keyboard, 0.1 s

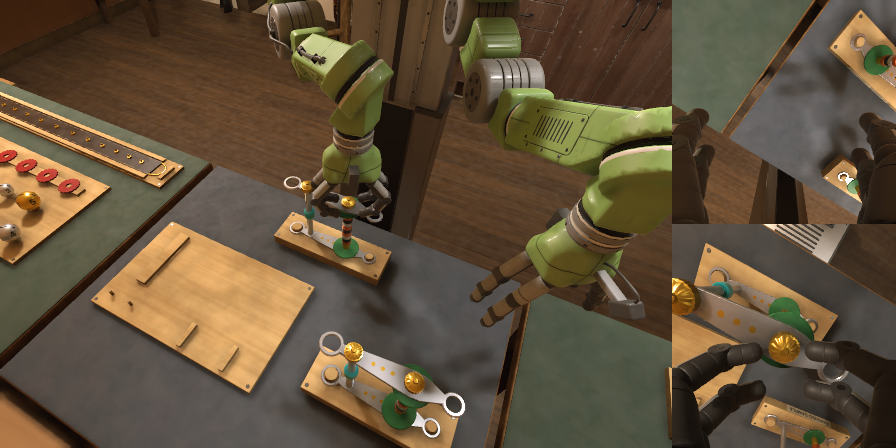R 30 507 453, 0 100 0, 100 0 3, 32, tips 18 -24 131, 18 24 131, -18 24 130, -18 -24 131. L 279 459 247, 0 100 0, -99 0 -16, 126, tips 18 74 147, 18 -74 147, -18 -74 147, -18 74 147. Base. Camera 1540, 1 77 64, 100 -1 0

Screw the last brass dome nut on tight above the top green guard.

R> d3 w1 q13
